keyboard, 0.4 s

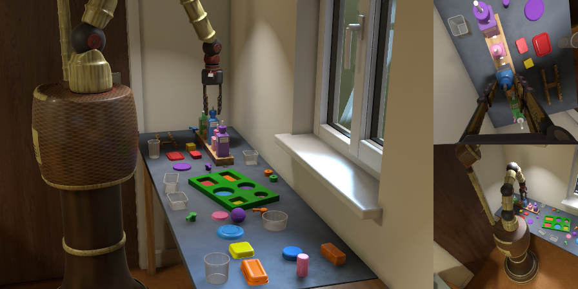R -20 665 2477, 0 100 1, -100 0 3, 40. Camera 1633, 0 32 95, 100 0 0

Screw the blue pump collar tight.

> w1 k1 q50
